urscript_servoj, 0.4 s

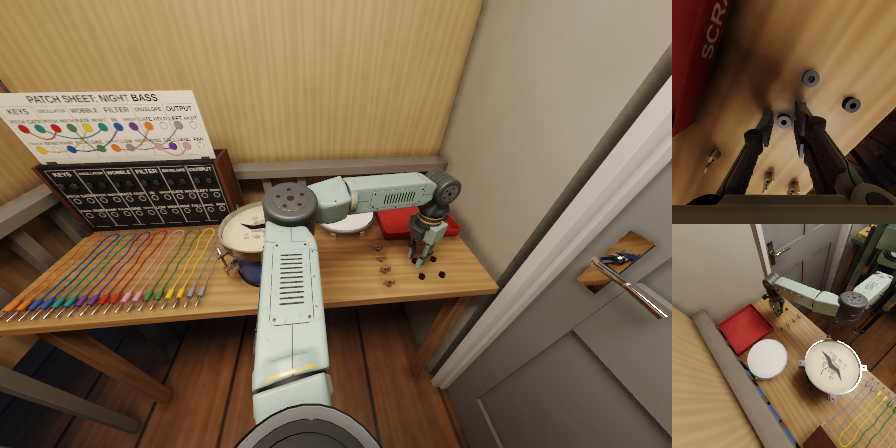R joints 0 103 95 89 77 86 -17, 624 -393 19, 0 0 -100, -94 -33 0, 27. Torso joints 612. Head -16 39. Camera 238 -24 533, 75 -21 -63, -28 -96 0
servoj([-0.0003, 1.7894, 1.6539, 1.5561, 1.3499, 1.4950, -0.3028])
rq_move(199)
set_torso([0.612])
set_head([-0.2795, 0.6799])

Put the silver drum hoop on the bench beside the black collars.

servoj([-0.1117, 1.8678, 1.5766, 1.6020, 1.2746, 1.5575, -0.3308])
rq_move(218)
